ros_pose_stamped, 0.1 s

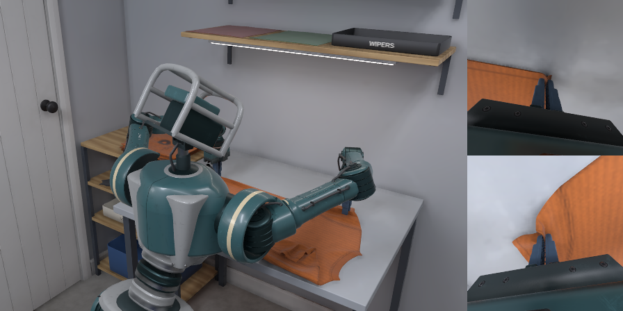R 602 -220 833, 4 0 -100, -100 0 -4, 4. L 534 323 825, 3 0 -100, 100 0 3, 5. Base. Camera -720 -771 1601, 72 58 -38, 63 -77 2
right_pose: {position: {x: 0.6017, y: -0.2197, z: 0.8326}, orientation: {x: -0.708, y: 0.706, z: -0.015, w: 0.014}}
right_gripper: {position: 0.0042}
left_pose: {position: {x: 0.5344, y: 0.3229, z: 0.8247}, orientation: {x: 0.706, y: 0.708, z: 0.010, w: 0.011}}
left_gripper: {position: 0.0049}
base: {forward: 0.0000, left: 0.0000, turn_left: 0.000}

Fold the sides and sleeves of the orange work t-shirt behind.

right_pose: {position: {x: 0.5915, y: -0.2198, z: 0.8544}, orientation: {x: -0.707, y: 0.706, z: -0.030, w: 0.031}}
right_gripper: {position: 0.0046}
left_pose: {position: {x: 0.5284, y: 0.3224, z: 0.8381}, orientation: {x: 0.706, y: 0.707, z: 0.022, w: 0.024}}
left_gripper: {position: 0.0047}
base: {forward: -0.0001, left: 0.0000, turn_left: 0.000}
